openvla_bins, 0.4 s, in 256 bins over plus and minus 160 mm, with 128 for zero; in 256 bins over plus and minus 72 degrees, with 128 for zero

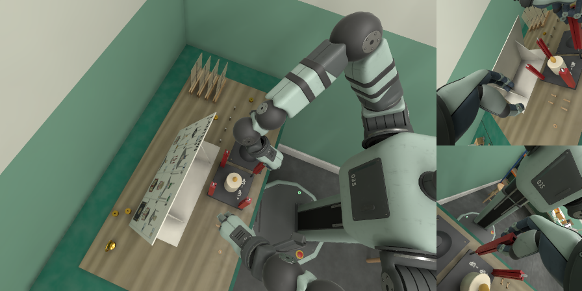R 153 52 699, -7 34 94, 92 39 -8, 13, tips 13 24 104, 20 49 106, 5 50 105, -8 36 47. L 38 213 556, -9 38 92, 68 70 -22, 39, tips 13 -14 104, 20 -66 105, 6 -66 105, -8 -34 55. Base. Camera 880, 8 -38 -92

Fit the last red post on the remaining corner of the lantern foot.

124 146 171 128 128 128 1 128 128 128 128 128 128 128 128 128 128 128 128 128 128 128 128 128 128 125 128 128 128 128 128 128 128 128 128 128 128 128 128 128 128
